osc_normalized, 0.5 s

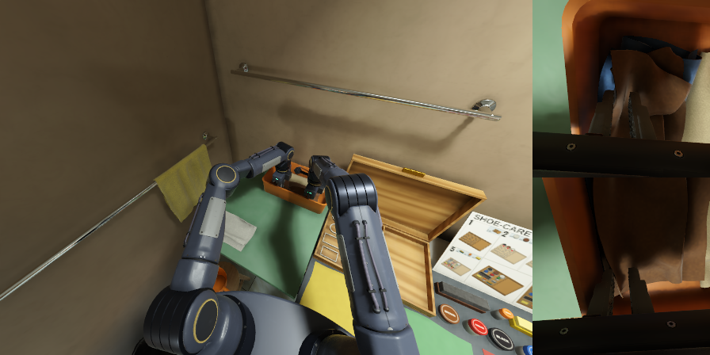R 619 -46 55, 1 0 -100, 97 -26 1, 16. L 663 107 54, 0 0 -100, 96 -26 0, 16. Base. Head 15 45. Camera 54 22 736, 68 18 -71, 26 -97 0

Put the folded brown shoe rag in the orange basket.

[-0.003, 0.002, 0.157, 0.000, 0.000, 0.000, 0.72, -0.006, 0.003, 0.155, 0.000, 0.000, 0.000, 0.71, 0.000, 0.000, 0.000, 0.000, 0.000]
